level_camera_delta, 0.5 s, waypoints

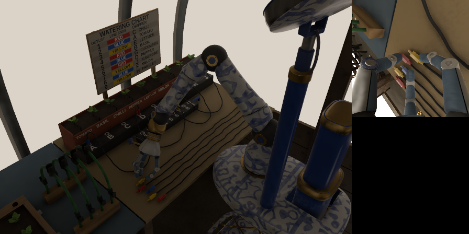R -153 995 891, -31 78 -55, 62 60 50, 37, tips 0 -26 146, 23 14 146, -22 13 147. Base. Camera 1037, -1 62 79, 100 1 0

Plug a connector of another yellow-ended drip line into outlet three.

R494521495500497500482t500509500i493496500m509495500 B500500500
